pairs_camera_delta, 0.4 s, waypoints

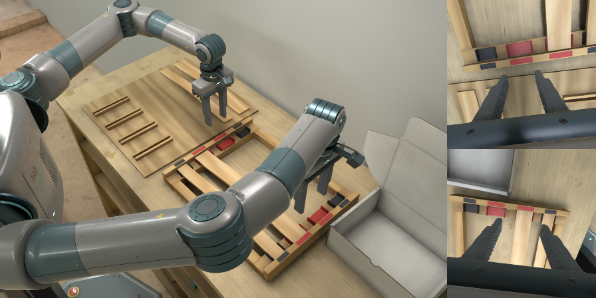R 213 120 1020, 5 70 71, -76 49 -43, 72. L -25 -103 1373, 5 70 71, -76 49 -43, 50. Base. Camera 1033, -5 -70 -72

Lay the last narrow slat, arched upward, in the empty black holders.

R: position x=+0 y=+0 z=+0 | L: position x=-60 y=-114 z=+115 rotation rx=+0.3 ry=+0.6 rz=+0.4 | base forward=+0 left=+0 turn_left=+0.0
